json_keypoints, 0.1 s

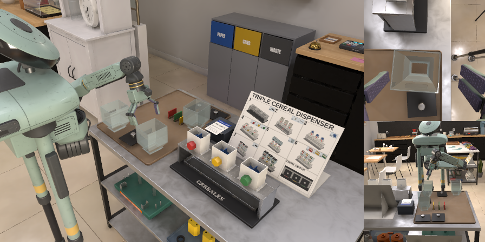R 565 -7 181, 0 -35 -94, -100 -2 0, 120. Base. Camera -99 -916 892, 58 60 -54, 72 -69 0
{"arm": {"points": [564.7, 34.3, 293.3, 634.8, -6.2, 180.4, 494.9, -8.6, 181.1]}, "base": [0.0, 0.0, 0.000]}

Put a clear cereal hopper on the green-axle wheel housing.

{"arm": {"points": [567.8, 35.5, 293.9, 637.5, -5.4, 180.9, 497.6, -6.7, 181.7]}, "base": [0.0, 0.1, 0.000]}
